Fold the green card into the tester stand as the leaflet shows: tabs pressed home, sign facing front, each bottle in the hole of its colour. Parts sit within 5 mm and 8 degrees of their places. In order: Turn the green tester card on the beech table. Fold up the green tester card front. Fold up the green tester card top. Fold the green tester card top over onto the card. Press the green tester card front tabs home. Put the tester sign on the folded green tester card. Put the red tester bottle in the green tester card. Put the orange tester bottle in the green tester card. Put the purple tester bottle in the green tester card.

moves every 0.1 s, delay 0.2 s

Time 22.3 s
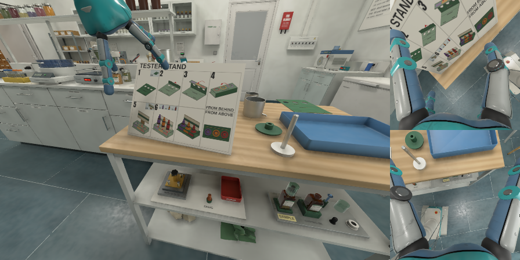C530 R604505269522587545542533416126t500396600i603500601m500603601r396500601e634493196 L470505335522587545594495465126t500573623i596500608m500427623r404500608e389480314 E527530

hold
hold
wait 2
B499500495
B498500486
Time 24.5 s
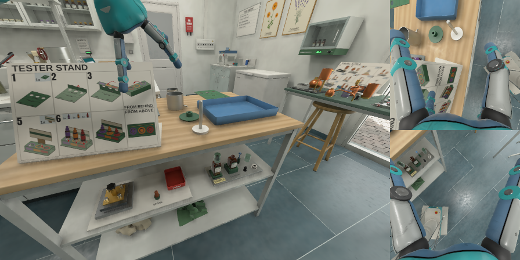C530 R605505266523587544540533414126t500396600i604500600m500604601r396500600e634493193 L472505336523587544593495463126t500573623i596500608m500427623r404500608e392481317 E528530

R500499501500499500500 L500499500 B498476484
B499475490
L498498498 B499474482
R500499499 B499474473
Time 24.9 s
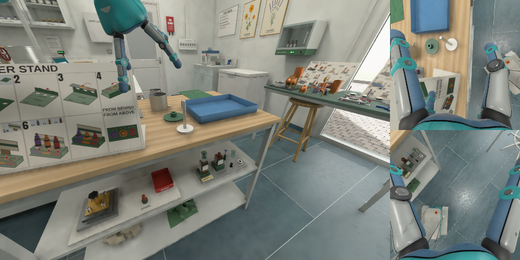C530 R605505267522587544540533415126t500396600i604500600m500604601r396500600e633492192 L472505336522587544593495463126t500573623i596500608m500427623r404500608e392480317 E528530

B499473460
R500499499 B499472449
L501499500 B500471442
R501499499 B500469437
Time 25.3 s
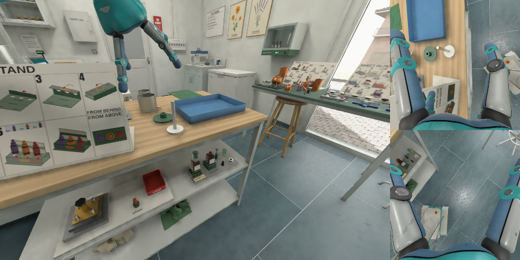C530 R605505267523587545540533415126t500396600i604500600m500604601r396500600e634493193 L472505336523587544593495463126t500573623i596500608m500427623r404500608e392481317 E528530

B500467438
B500464439
B499462440
B499460450
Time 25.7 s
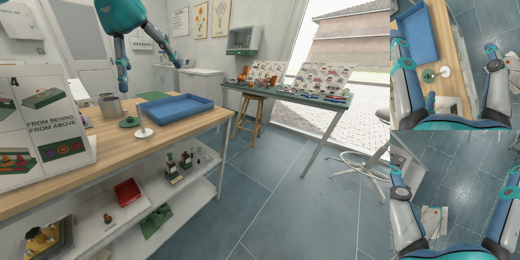C530 R606505266522587545540533415126t500396600i604500600m500604601r396500600e633493189 L472505336523587544593495463126t500573623i596500608m500427623r404500608e395481320 E528530

B499457456
B499455465
B498453482
R499499501 B497452495
